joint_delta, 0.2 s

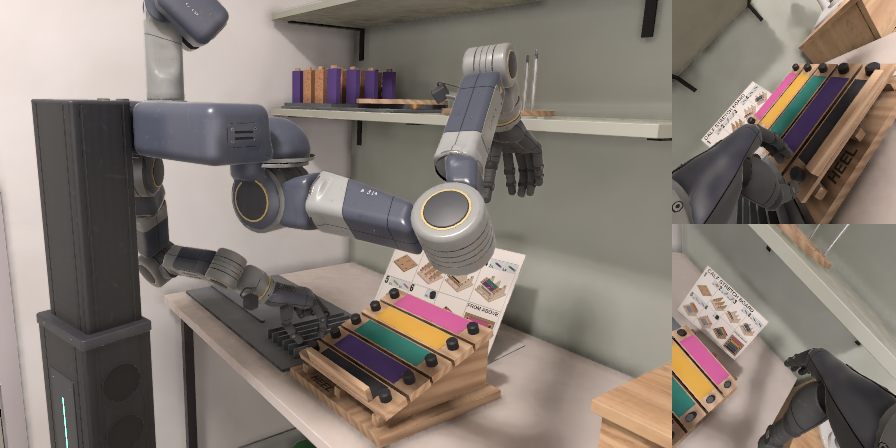R joints 82 91 -45 93 86 -98 10, 429 -427 453, 0 0 -100, 100 0 0, 96, tips 15 -12 123, 21 106 124, 4 106 125, -13 107 122, -28 104 102. L joints 38 33 -124 118 -25 -73 61, 323 -61 110, 34 -9 -94, -76 57 -32, 32, tips 15 -23 124, 24 -70 125, 7 -71 126, -10 -41 63, -22 -39 57. Torso joints 620. Base. Camera -504 -848 604, 74 64 -21, 66 -75 2

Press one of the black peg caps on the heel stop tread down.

L498498503502502496497501t500500500i500500500m500500500r500500502l501500502 B500500500
